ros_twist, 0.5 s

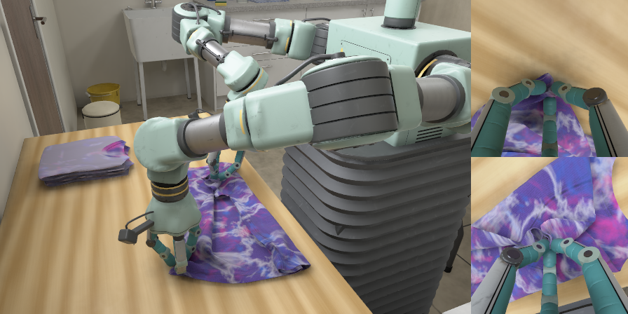R 403 -92 42, 31 0 -95, -82 -50 -27, 1, tips 0 -7 148, 8 5 148, -7 4 148. L 555 127 16, 0 0 -100, 85 -53 0, 11, tips 0 12 147, 12 -7 146, -13 -7 146. Base. Camera 637 631 509, -32 -81 -49, -93 36 0

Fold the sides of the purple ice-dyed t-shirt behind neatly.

right_twist: {linear: {x: 0.000, y: 0.000, z: 0.000}, angular: {x: 0.00, y: 0.00, z: 0.00}}
right_gripper: {position: 0.028}
right_thumb: {thumb_x: 0.000, thumb_y: 0.000, thumb_z: 0.000}
right_index: {index_x: 0.000, index_y: 0.000, index_z: 0.000}
right_middle: {middle_x: 0.000, middle_y: 0.000, middle_z: 0.000}
left_twist: {linear: {x: -0.003, y: 0.003, z: 0.000}, angular: {x: 0.00, y: 0.00, z: 0.00}}
left_gripper: {position: 0.000}
left_thumb: {thumb_x: 0.000, thumb_y: -0.015, thumb_z: 0.001}
left_index: {index_x: -0.012, index_y: 0.005, index_z: 0.001}
left_middle: {middle_x: 0.007, middle_y: 0.003, middle_z: 0.001}
cmd_vel: {linear: {x: 0.000, y: 0.000}, angular: {z: 0.000}}
